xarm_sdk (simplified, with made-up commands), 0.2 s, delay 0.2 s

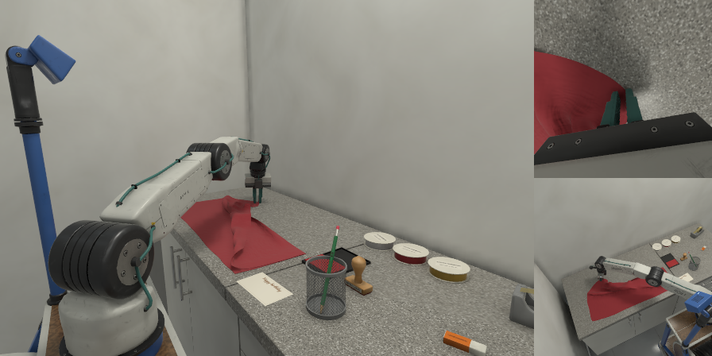R 876 580 15, 5 19 -98, 92 -39 -3, 12. Camera 222 -655 402, 49 85 -20, 86 -50 -3
arm.set_servo_cartesian([875.8, 580.3, 15.0, -178.3, -11.1, 66.8])
arm.set_gripper_position(91)

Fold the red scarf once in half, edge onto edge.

arm.set_servo_cartesian([871.1, 582.9, 30.4, -178.3, -11.1, 66.9])
arm.set_gripper_position(0)
